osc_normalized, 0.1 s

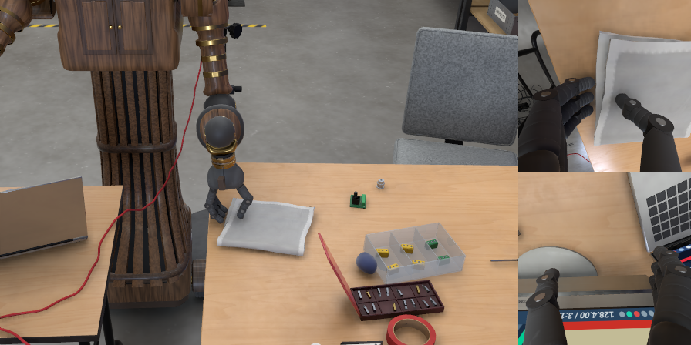R 660 -452 115, 0 0 -100, 0 100 0, 126, tips 0 -75 145, 23 74 147, 0 74 147, -23 74 147. L 503 297 21, 7 11 -99, 22 97 13, 30, tips 0 25 145, 23 -23 146, 0 -23 146, -23 -23 146. Camera 1901 248 1085, -83 7 -56, 7 100 3

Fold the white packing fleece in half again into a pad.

[0.000, 0.000, 0.000, 0.000, 0.000, 0.000, -1.00, 0.000, 0.000, 0.000, 0.000, 0.000, 0.000, 0.000, 0.000, 0.000, 0.000, 0.000, 0.000, 0.000, 0.002, -0.001, 0.000, 0.000, 0.000, 0.65, 0.000, -0.011, 0.000, 0.000, 0.009, 0.002, 0.000, 0.010, 0.003, 0.000, 0.009, 0.003]
